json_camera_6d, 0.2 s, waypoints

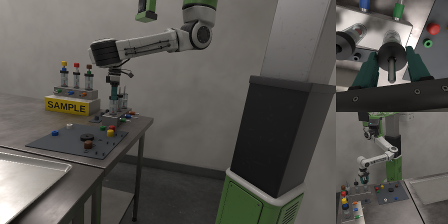R -307 -86 1040, -12 96 24, 30 27 -91, 49. Base. Camera 373, 12 -96 -24
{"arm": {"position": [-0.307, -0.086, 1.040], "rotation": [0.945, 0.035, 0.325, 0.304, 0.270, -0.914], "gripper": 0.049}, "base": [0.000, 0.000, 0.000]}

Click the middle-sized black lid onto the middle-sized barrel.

{"arm": {"position": [-0.307, -0.088, 1.039], "rotation": [0.945, 0.037, 0.325, 0.304, 0.270, -0.914], "gripper": 0.068}, "base": [0.000, 0.000, 0.000]}
